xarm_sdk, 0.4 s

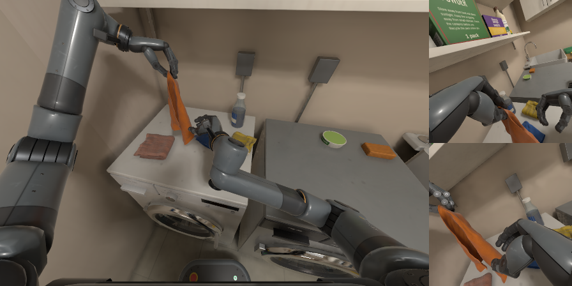R 541 69 1034, 46 81 -37, 87 -49 0, 26, tips 17 26 123, 25 68 125, 6 68 125, -14 68 121. L 627 142 1181, -8 -41 -91, -46 82 -33, 0, tips 16 -38 125, 24 -52 125, 6 -51 125, -13 -47 121. Base. Head 0 46. Camera 131 0 1366, 70 0 -72, 0 -100 0
right.set_servo_cartesian([541.0, 69.5, 1033.9, -179.8, -68.1, 60.2])
right.set_gripper_position(228)
right.move_thumb(16.9, 25.8, 123.3)
right.move_index(25.4, 67.8, 124.6)
right.move_middle(5.6, 68.2, 124.7)
right.move_ring(-14.5, 68.4, 121.1)
left.set_servo_cartesian([627.1, 142.1, 1181.2, -160.1, -14.5, -155.9])
left.set_gripper_position(0)
left.move_thumb(15.7, -37.7, 124.5)
left.move_index(23.9, -52.4, 125.4)
left.move_middle(5.6, -51.3, 125.4)
left.move_ring(-12.6, -47.4, 121.0)
base.move(0.0, 0.0, 0.0)
head.move(0.0, 45.9)

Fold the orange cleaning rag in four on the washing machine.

right.set_servo_cartesian([534.3, 87.8, 1029.5, -180.6, -69.3, 45.8])
right.set_gripper_position(227)
right.move_thumb(17.1, 25.6, 123.4)
right.move_index(25.7, 68.1, 124.6)
right.move_middle(5.6, 68.1, 124.8)
right.move_ring(-14.7, 68.7, 121.1)
left.set_servo_cartesian([627.2, 142.2, 1181.3, -160.1, -14.5, -155.9])
left.move_thumb(20.6, -67.9, 111.1)
left.move_index(21.9, -33.0, 116.4)
left.move_middle(5.6, -41.8, 119.9)
left.move_ring(-13.1, -48.1, 121.1)
